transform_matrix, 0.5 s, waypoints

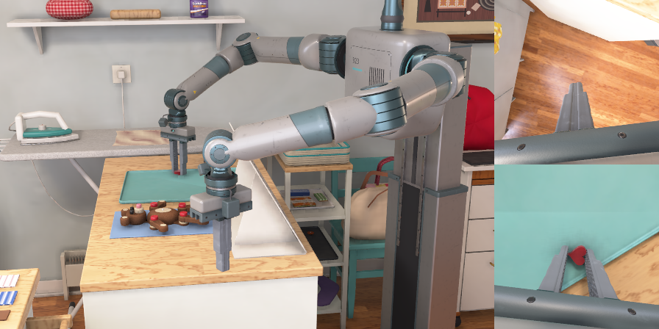R 469 -630 20, 0 0 -100, 40 -91 0, 30. L 756 329 110, 0 0 -100, -99 -15 0, 0. Base. Camera 1329 1540 736, -44 -85 -29, -89 46 -1
right matrix: 0.915 0.404 0.003 0.469 0.404 -0.915 0.004 -0.630 0.004 -0.002 -1.000 0.020; gripper: 0.030
left matrix: 0.151 -0.989 -0.003 0.756 -0.989 -0.151 0.003 0.329 -0.003 0.003 -1.000 0.110; gripper: 0.000
base: 0.000 0.000 0.000

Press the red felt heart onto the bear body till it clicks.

right matrix: 0.913 0.408 0.003 0.470 0.408 -0.913 0.002 -0.628 0.003 0.000 -1.000 0.032; gripper: 0.026
